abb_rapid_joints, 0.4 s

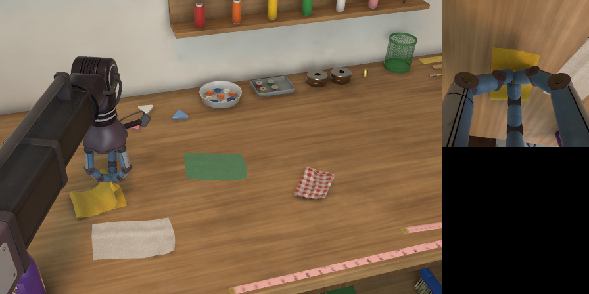R joints -22 134 133 0 -90 170, 705 260 857, -1 -1 -100, -85 -52 1, 1, tips 0 -10 143, 6 2 141, -8 3 142. Torso joints 623. Camera 84 -362 1580, 69 39 -60, 49 -87 0
MoveAbsJ [-21.7,133.8,133.3,-0.3,-90.5,170.2], vmax, fine, tool0;
g_MoveTo 0.5;
Set_thumb [0.0,-10.1,143.2];
Set_index [6.0,2.1,141.4];
Set_middle [-7.7,2.9,141.7];
Set_torso [623.2];

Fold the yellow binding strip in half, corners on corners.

MoveAbsJ [-21.6,133.5,133.1,-0.3,-90.5,170.9], vmax, fine, tool0;
g_MoveTo 22.6;
Set_thumb [0.0,11.5,128.5];
Set_index [-20.0,-11.6,118.2];
Set_middle [19.6,-11.4,118.8];
Set_torso [616.2];
